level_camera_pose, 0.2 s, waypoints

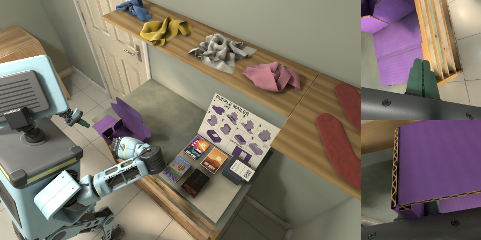R -252 1150 674, 34 85 40, -77 1 64, 9. L -594 1116 830, 64 77 -8, -74 59 -32, 1. Base. Camera 2015, 0 79 62, 100 -1 0
R437788419534585540423501564009 L351779457564577492426559468001 B500500500

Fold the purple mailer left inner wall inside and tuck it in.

R437788419534585540423501564000 L346794457576565502435576501000
